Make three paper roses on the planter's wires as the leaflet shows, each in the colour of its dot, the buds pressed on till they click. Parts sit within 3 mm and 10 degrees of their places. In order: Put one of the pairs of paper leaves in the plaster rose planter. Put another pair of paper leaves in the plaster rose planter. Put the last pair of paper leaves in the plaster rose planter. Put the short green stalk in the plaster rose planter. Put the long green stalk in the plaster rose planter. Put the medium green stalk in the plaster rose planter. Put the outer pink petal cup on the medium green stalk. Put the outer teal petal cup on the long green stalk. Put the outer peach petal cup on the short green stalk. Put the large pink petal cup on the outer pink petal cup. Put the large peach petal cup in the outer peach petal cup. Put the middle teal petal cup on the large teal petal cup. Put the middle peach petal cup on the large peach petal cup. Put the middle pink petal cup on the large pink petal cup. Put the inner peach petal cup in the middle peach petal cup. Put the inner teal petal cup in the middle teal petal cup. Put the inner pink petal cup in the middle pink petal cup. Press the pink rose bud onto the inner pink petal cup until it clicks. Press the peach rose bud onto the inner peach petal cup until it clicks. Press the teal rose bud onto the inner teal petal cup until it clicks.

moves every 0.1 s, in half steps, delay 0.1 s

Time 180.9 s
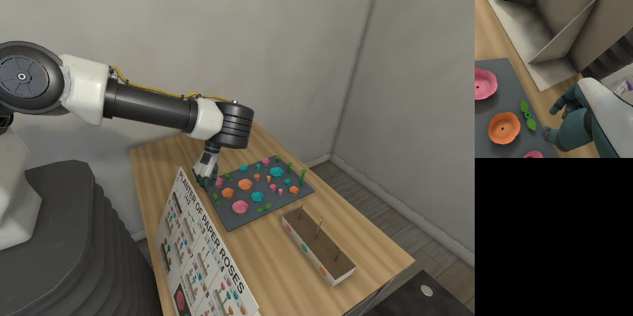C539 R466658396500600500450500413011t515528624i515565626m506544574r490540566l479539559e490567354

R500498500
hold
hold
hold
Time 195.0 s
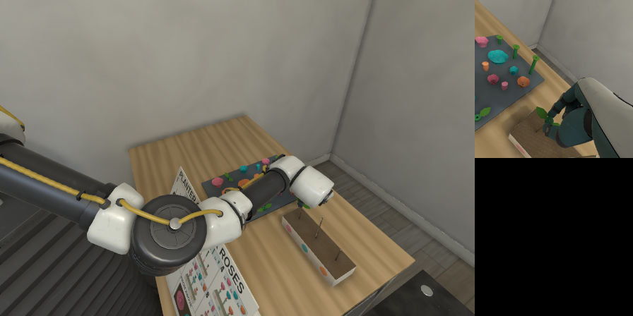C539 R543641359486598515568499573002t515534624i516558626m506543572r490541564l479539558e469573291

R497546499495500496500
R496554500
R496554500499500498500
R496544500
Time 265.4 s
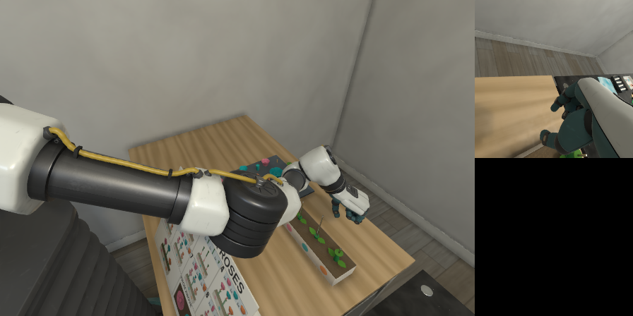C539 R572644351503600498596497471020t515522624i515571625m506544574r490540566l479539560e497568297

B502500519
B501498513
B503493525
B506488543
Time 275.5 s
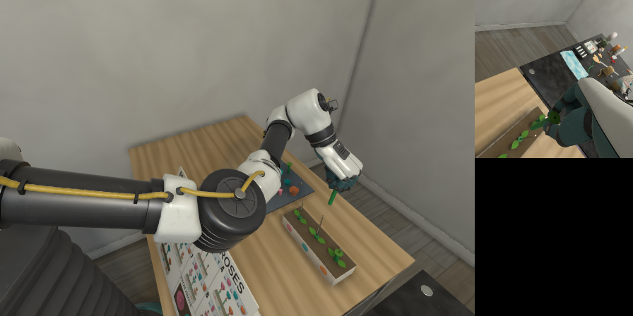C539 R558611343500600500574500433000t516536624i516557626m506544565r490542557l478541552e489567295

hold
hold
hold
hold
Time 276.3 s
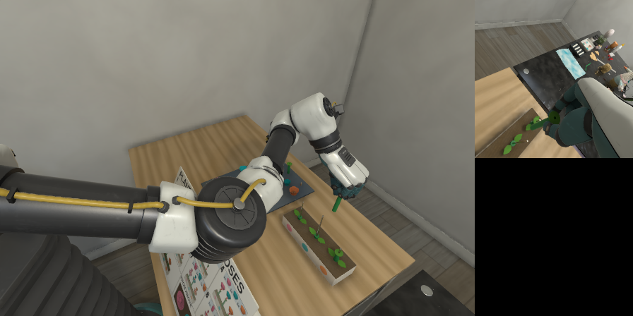C539 R558611340500600500573500432000t516536624i516557625m506544564r490542557l478542552e489567292

hold
R491494501500502500500
R485490502500506500500
R475488506500512500500
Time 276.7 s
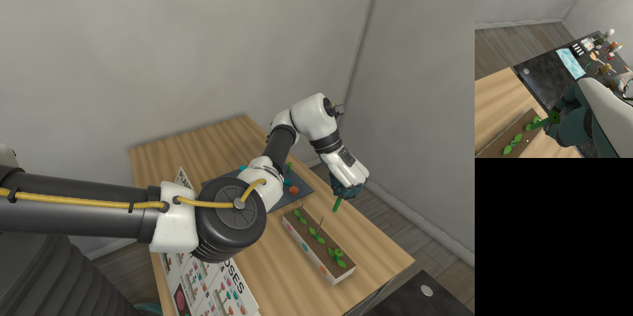C539 R558611340500600500573500432000t516536624i516557625m506544564r490542557l478542552e489567293

R469490508500516500500
R471496506500514500500
R479502504500510500500
R489506502
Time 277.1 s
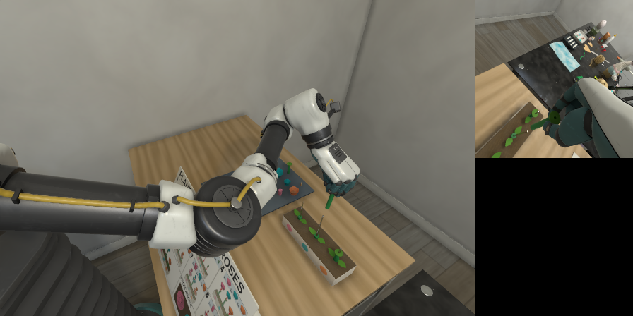C539 R553610342500600500566500425000t516536624i516557625m506544564r490542557l478542552e487569295

R494508499
hold
hold
hold
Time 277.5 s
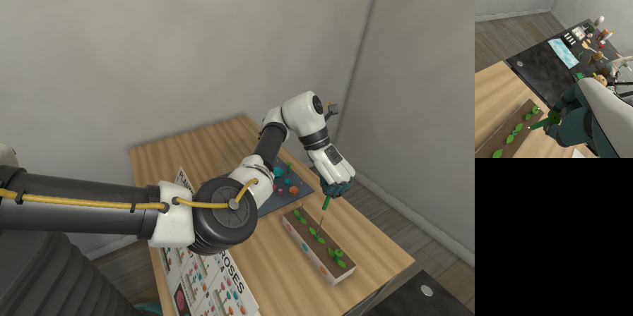C539 R552612342499600500565500424000t516536624i516557625m506544564r490542557l478542552e486571297

R496500498498500497500
R496506498494500494500
R494518499494500494500
R494526499495500496500
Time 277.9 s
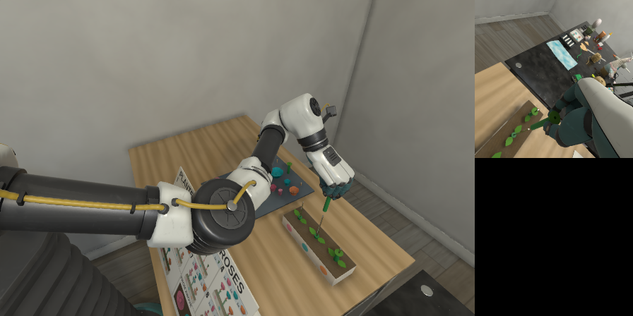C539 R553613342502600497565497424000t516536624i516557625m506544564r490542557l478542552e485572297

R496522498
R497512499
R497506499
R496506498
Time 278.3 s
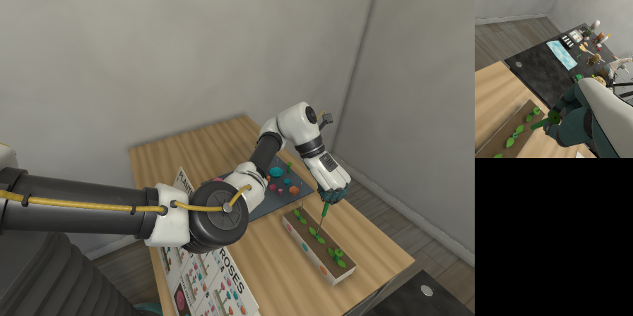C539 R552618342503600496564495424000t516536624i516557625m506544564r490542557l478542552e483575299

R496516498
R497530499
R497546499
R497560499
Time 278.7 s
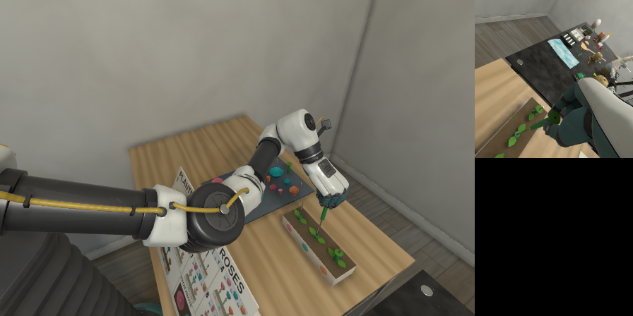C539 R552623342503600496564495424000t516536624i516557625m506544564r490542557l478542552e482577301

R496568498
R496566498
R496552498
R496538498
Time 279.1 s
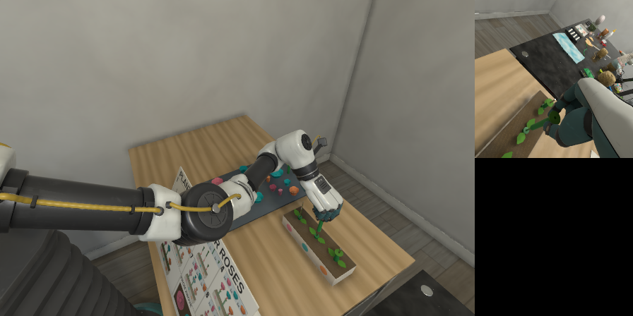C539 R552638342503600496564495424000t516536624i516557625m506544564r490542557l478542552e477581306

R497524499
R497514499
hold
R496498498
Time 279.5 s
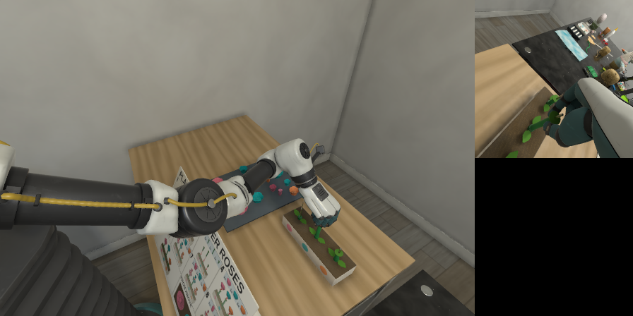C539 R552643342503600496564495424000t516536624i516557625m506544564r490542557l478542552e474582310

hold
hold
Rt499503499i500497499
Rt499500500i500499500
Rt500498500i500502500
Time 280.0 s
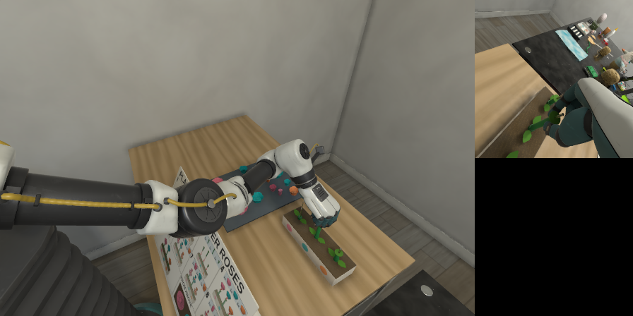C539 R552643342503600496564495424000t515536624i516558625m506544564r490542557l478542552e474582310

Rt501496500i500504500
Rt501488500i500511500m500500502r500500502l500500501
Rt500489500i499511500r500500504l501498503
Rm500499507r500499503l500499503
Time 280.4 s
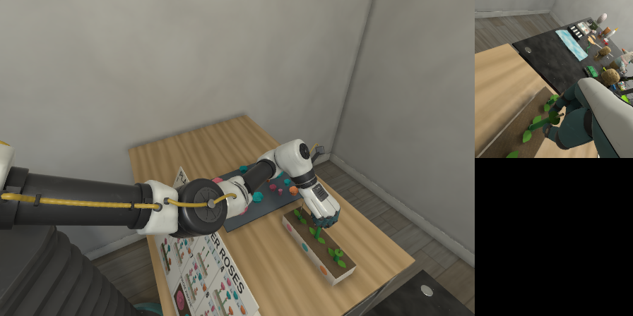C539 R552643342503600496564495424008t516531624i516563625m506544565r490542557l478542552e474582310

Rm500499507r500497504l501498503
Rm500500506r500498504l501498503
Rm500500502l501499503
R496490498m500500502r500500502
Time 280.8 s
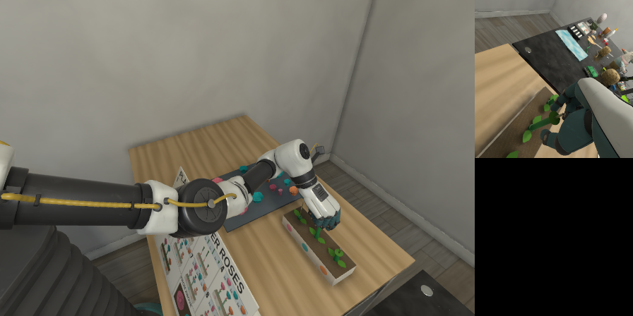C539 R552643342503600496564495424019t515523624i515571625m506543573r490539563l479539556e474582310

R496480498r500500502l500500501
R496464498l500500501
R498442497r500501501l500500501
R496422498
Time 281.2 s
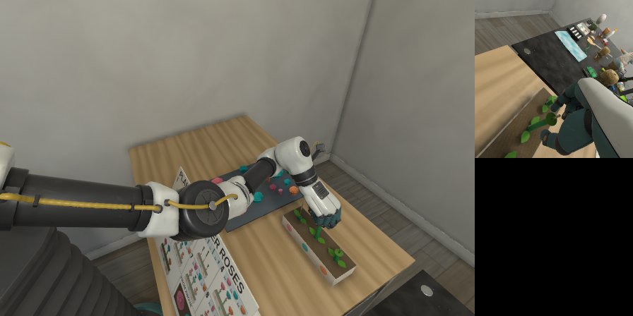C539 R552640342503600496564495424019t515523624i515571625m506543574r490539565l479538559e475582308

R496404498
R496394498
R498392497
R497402499
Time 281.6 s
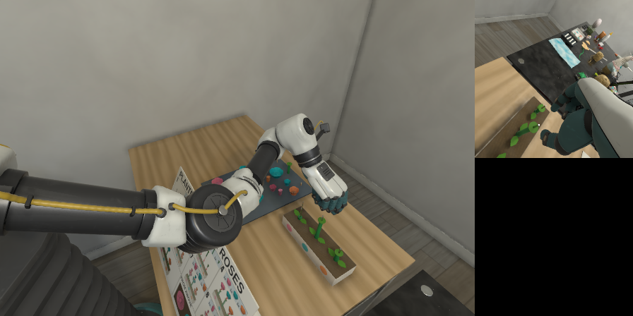C539 R552622342504600496565495424019t515523624i515571625m506543574r490540566l479539559e482577300

R497412499
R497430499
R496450498
R496468498
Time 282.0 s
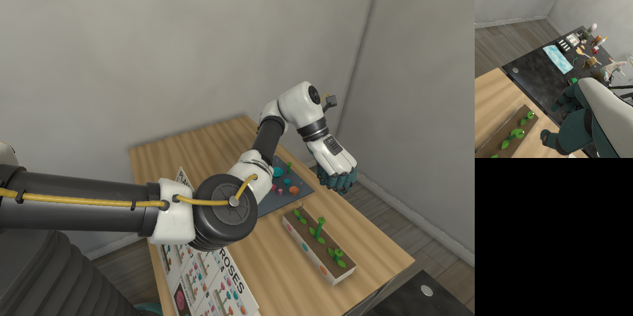C539 R552604342503600496565495424019t515523624i515571625m506543574r490540566l479539559e487569298

R496478498
R497486499
hold
hold
